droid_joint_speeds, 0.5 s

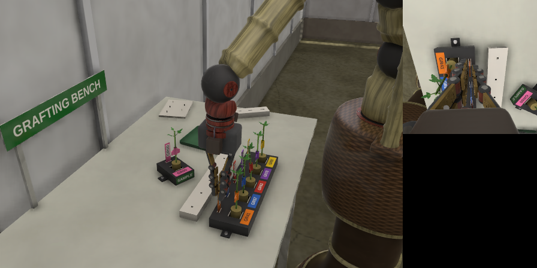R joints -70 24 29 80 0 46 -38, 250 594 96, 0 0 -100, 95 30 0, 8. Torso joints 247. Base. Camera -208 1210 669, 56 -68 -48, -77 -63 -1

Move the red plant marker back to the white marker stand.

[0.00, -0.03, -0.02, 0.01, 0.00, 0.04, 0.00, 0.93, 0.000, 0.000, 0.000, 0.000]
